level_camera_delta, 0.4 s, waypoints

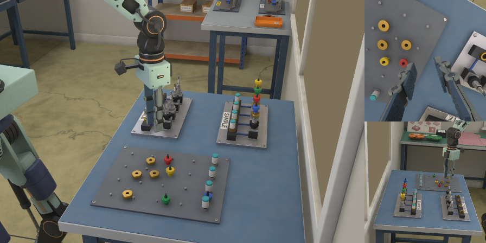R -75 570 964, 1 100 1, -48 0 88, 37. Base. Camera 673, 0 51 86, 100 0 0

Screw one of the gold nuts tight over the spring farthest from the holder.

R488547448499448500500 B500500500
